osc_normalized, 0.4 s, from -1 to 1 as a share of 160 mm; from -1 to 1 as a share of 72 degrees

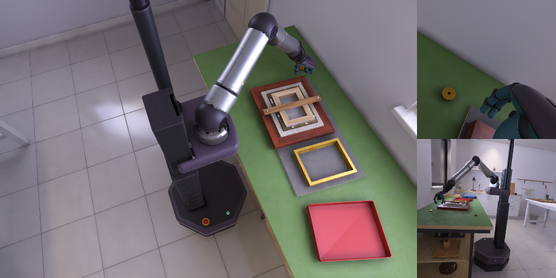R 666 256 899, -1 1 -100, 99 -16 -1, 42, tips 15 18 124, 24 75 125, 7 76 125, -10 40 66, -22 39 59. Base. Camera -83 -459 1989, 12 43 -90, 94 -35 -4

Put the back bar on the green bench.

[-0.347, -0.388, 0.148, 0.000, -0.003, -0.450, 0.12, 0.000, 0.000, 0.000, 0.000, 0.000, 0.000, 0.000, 0.000, 0.000, 0.000, 0.000, 0.000, 0.000, 0.000, 0.000, 0.000, 0.000, 0.000]
